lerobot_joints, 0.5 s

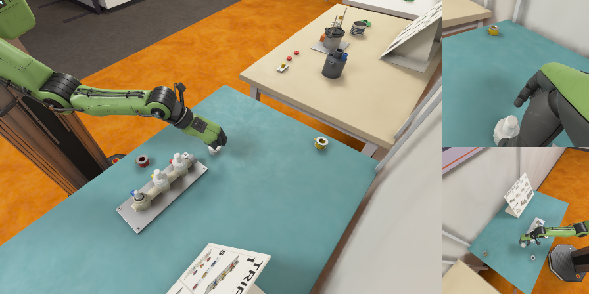R joints 35 -5 60 -54 22, 690 -76 59, 7 30 -95, 97 -25 0, 34, tips 15 13 124, 15 80 125, 6 44 74, -10 40 66. Torso joints 814. Base. Camera 835 -563 641, -15 61 -77, 98 20 -4
{"j1.pos": 34.7, "j2.pos": -5.3, "j3.pos": 59.6, "j4.pos": -54.2, "j5.pos": 21.8, "grip.pos": 35, "thumb_x.pos": 15.0, "thumb_y.pos": 13.3, "thumb_z.pos": 123.9, "index_x.pos": 15.0, "index_y.pos": 80.0, "index_z.pos": 125.4, "middle_x.pos": 6.2, "middle_y.pos": 43.7, "middle_z.pos": 74.4, "ring_x.pos": -9.8, "ring_y.pos": 40.0, "ring_z.pos": 65.8, "t1.pos": 814.4, "forward.pos": 0.0, "left.pos": 0.0, "turn_left.pos": 0.0}

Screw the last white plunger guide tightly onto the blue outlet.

{"j1.pos": 35.6, "j2.pos": -5.0, "j3.pos": 50.0, "j4.pos": -45.5, "j5.pos": 22.1, "grip.pos": 35, "thumb_x.pos": 14.9, "thumb_y.pos": 13.2, "thumb_z.pos": 123.9, "index_x.pos": 14.8, "index_y.pos": 80.4, "index_z.pos": 125.2, "middle_x.pos": 6.2, "middle_y.pos": 43.7, "middle_z.pos": 73.9, "ring_x.pos": -9.7, "ring_y.pos": 40.0, "ring_z.pos": 65.9, "t1.pos": 814.4, "forward.pos": 0.0, "left.pos": 0.0, "turn_left.pos": 0.0}
